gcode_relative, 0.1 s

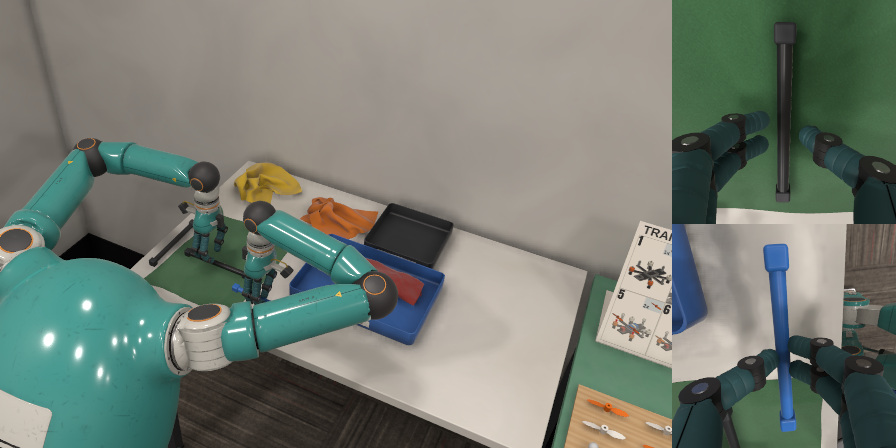R 362 -193 65, -2 0 -100, -100 7 2, 6, tips 0 -12 145, 12 11 147, -12 11 146. L 457 6 46, 1 0 -100, 100 -6 1, 24, tips 0 21 145, 12 -20 147, -12 -20 147. Base. Camera -546 -745 1163, 71 29 -64, 42 -91 5

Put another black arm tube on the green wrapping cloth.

T1 G91 G1 X3.3 Y4.8 Z0.3 A0.0 B0.0 C0.0 S0.0
T2 G91 G1 X0.3 Y2.6 Z3.1 A0.0 B-0.1 C-2.2 S24.4
